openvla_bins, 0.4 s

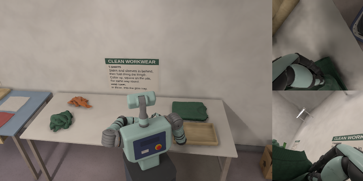R 148 276 2077, -79 42 45, -47 -88 1, 0, tips 13 28 104, 18 38 104, 3 37 104. L 115 401 1893, -70 52 49, -69 -29 -67, 0, tips 14 -41 104, 19 -52 105, 4 -49 105. Base. Camera 1449, -6 -83 -55

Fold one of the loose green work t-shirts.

127 126 127 128 128 128 1 128 128 128 128 128 128 128 128 128 127 128 128 127 127 129 0 128 128 128 128 128 128 128 128 128 128 128 128
